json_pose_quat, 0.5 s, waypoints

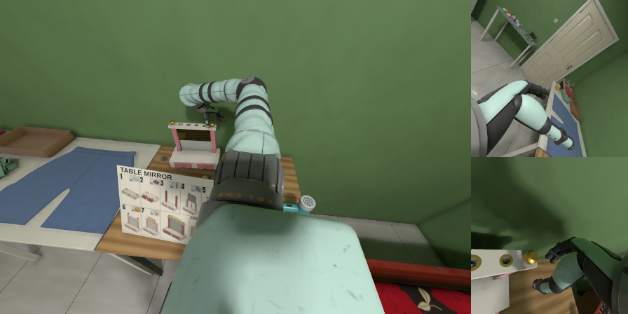R 237 -740 269, -6 4 -100, -64 -77 1, 44, tips 13 11 104, 18 67 105, 4 68 105. L 407 109 363, 48 -88 1, -84 -46 29, 81, tips 13 10 103, 18 -89 104, 3 -89 105. Base. Head -80 45. Camera 30 -82 721, 9 -70 -71, -98 -17 5
{"right": {"position": [0.237, -0.740, 0.269], "rotation": [0.006, -0.939, 0.341, 0.036], "gripper": 0.044, "thumb": [0.013, 0.011, 0.104], "index": [0.018, 0.067, 0.105], "middle": [0.004, 0.068, 0.105]}, "left": {"position": [0.407, 0.109, 0.363], "rotation": [0.449, 0.651, -0.264, 0.552], "gripper": 0.081, "thumb": [0.013, 0.010, 0.103], "index": [0.018, -0.089, 0.104], "middle": [0.003, -0.089, 0.105]}, "base": [0.000, 0.000, 0.000], "head": [-1.396, 0.777]}

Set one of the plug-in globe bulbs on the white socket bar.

{"right": {"position": [0.157, -0.631, 0.141], "rotation": [0.048, -0.943, 0.246, 0.217], "gripper": 0.045}, "left": {"position": [0.407, 0.108, 0.363], "rotation": [0.448, 0.651, -0.264, 0.552]}, "head": [-1.395, 0.777]}
